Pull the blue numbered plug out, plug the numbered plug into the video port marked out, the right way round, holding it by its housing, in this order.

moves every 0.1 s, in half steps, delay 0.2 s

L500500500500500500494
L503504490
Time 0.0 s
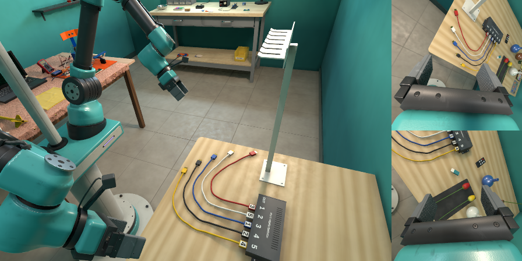C540 R456615307566573514565452441094 L478614451559574468494465407094

L509510475502502500491
L515518457504504498500
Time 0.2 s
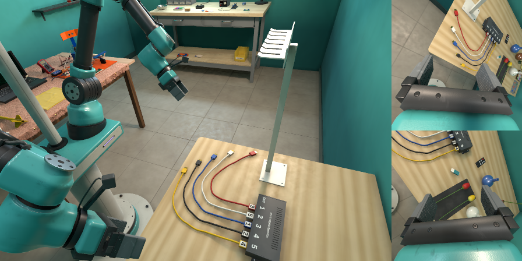C540 R456615307566573514565452441094 L478614451559574468494465406088

L520524448506504499494
L523530434506506497500
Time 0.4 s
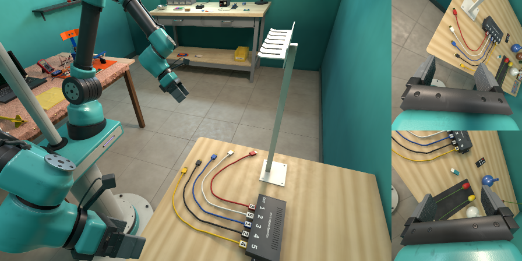C540 R456615307566573514565452441094 L480616447559574468493466406082

L526534424506506497494
L531536415508508497500
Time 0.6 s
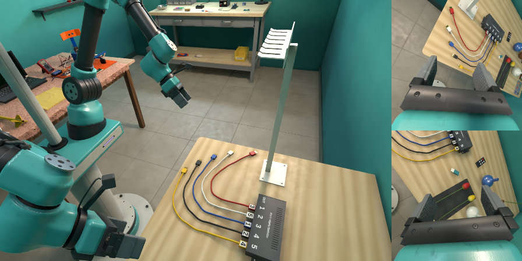C540 R456615307566573514565452441094 L482619441559575469491468406076

L531538413508508497494
L529536415506506497500
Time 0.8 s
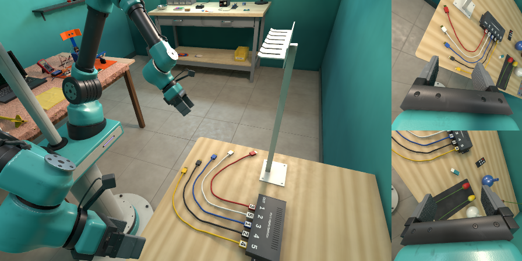C540 R456615307566573514565452441094 L485623432559575469488471405070

L529536415506506497494
L531538415508508497500
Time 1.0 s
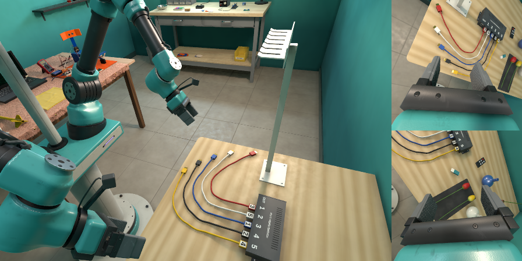C540 R456615307566573514565452441094 L488627422559575470485474405064

L531538415508508497494
L531538415506508497500
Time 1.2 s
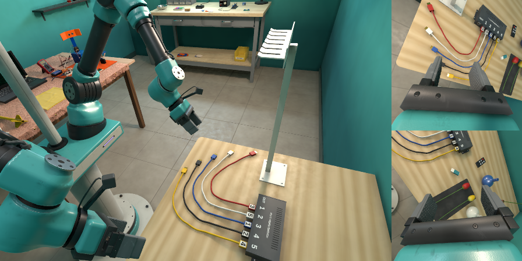C540 R456615307566573514565452441094 L492631413559575471482477404058

L529536415506508497494
L529536417506508497500
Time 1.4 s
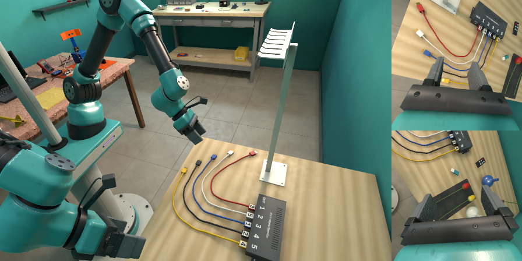C540 R456615307566573514565452441094 L495635403559575471479480404052

L529536417506508497494
L531536417506506497500
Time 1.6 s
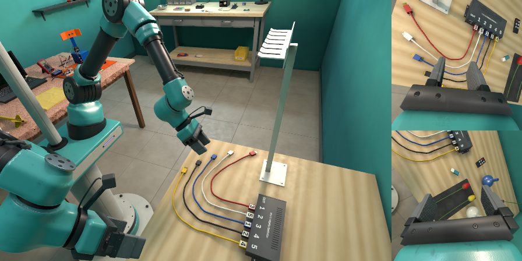C540 R456615307566573514565452441094 L498639394559576472476483404046

L531536415506506497494
L533538417507508495500
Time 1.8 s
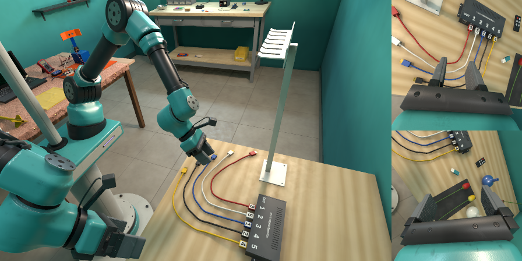C540 R456615307566573514565452441094 L501643385559576472473486405040

L535538419509508495494
L535542417508508497500
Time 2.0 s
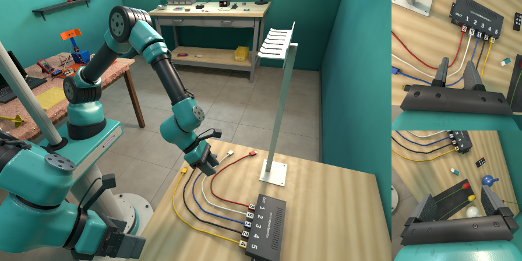C540 R456615307566573514565452441094 L505648375559576473471489405034

L534542421506508497494
L536542429504506496500
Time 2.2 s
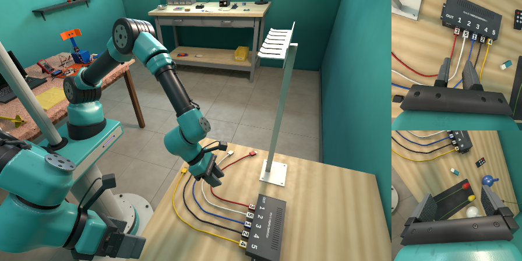C540 R456615307566573514565452441094 L509652366559576474468493406028

L535540439504506496500
L531536451504506496500
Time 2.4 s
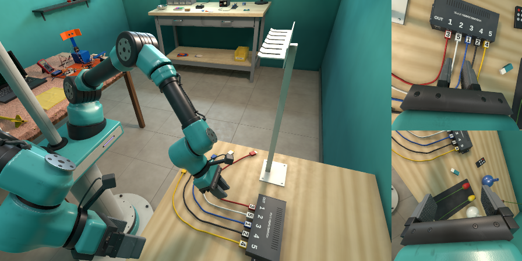C540 R456615307566573514565452441094 L512657357559576474465496406022

L528530467504504498500
L522524478502504498500
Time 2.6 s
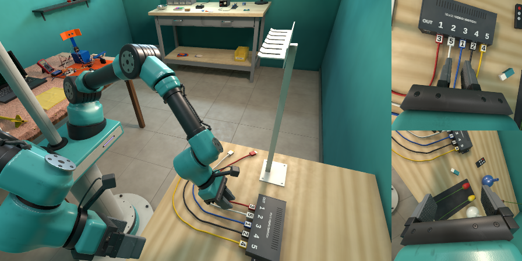C540 R456615307566573514565452441094 L516662351560576474463498407022

L515518490
L509508495
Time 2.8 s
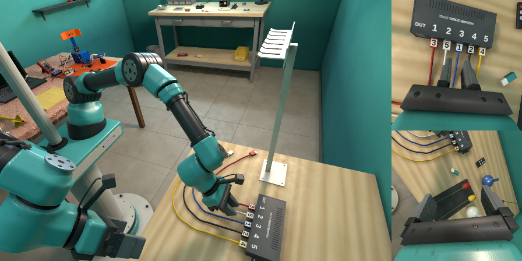C540 R456615307566573514565452441094 L519665347559576475462500408022

hold
hold
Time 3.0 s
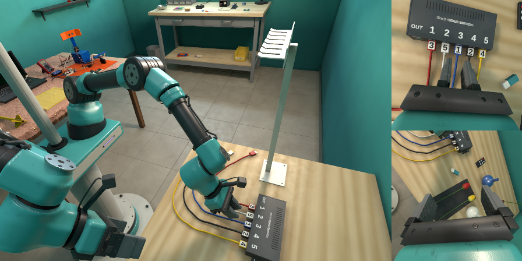C540 R456615307566573514565452441094 L520666347560576474461500408022

L502502500
L506508497
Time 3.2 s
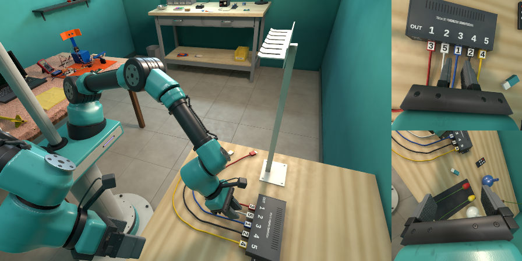C540 R456615307566573514565452441094 L520666346560576474461500408022

L511518491
L517524490
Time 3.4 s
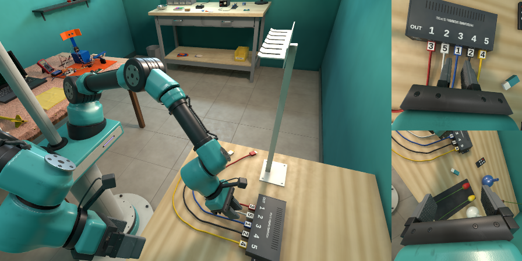C540 R456615307566573514565452441094 L520667346560576474461500408022

L521528488
L523526490
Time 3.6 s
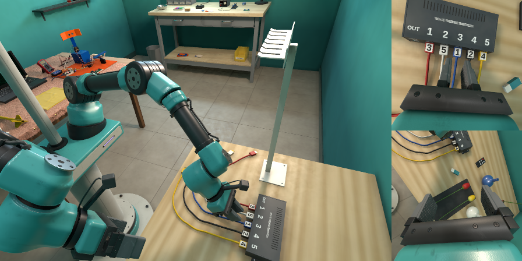C540 R456615307566573514565452441094 L522669345560576474461500408022

L519526492
L517520494
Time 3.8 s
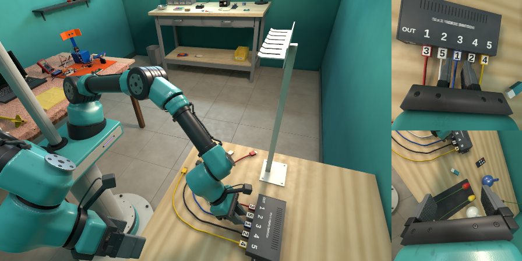C540 R456615307566573514565452441094 L524672344560576474461500408022

L513518493500498500500
L508512497
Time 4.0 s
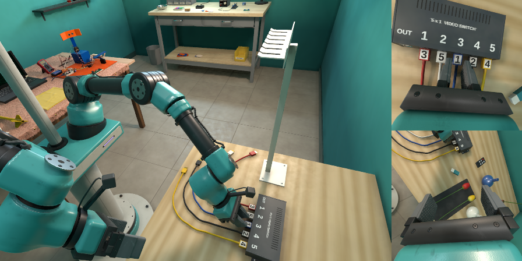C540 R456615307566573514565452441094 L526675343560576474461500408022

L504508496
L504502498
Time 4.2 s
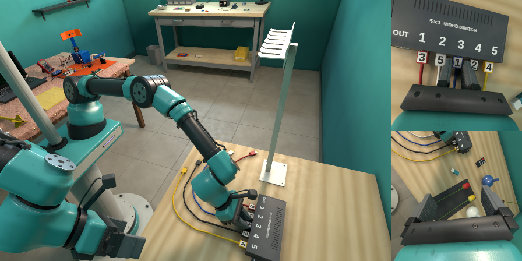C540 R456615307566573514565452441094 L528676342560576475462500408022

hold
hold
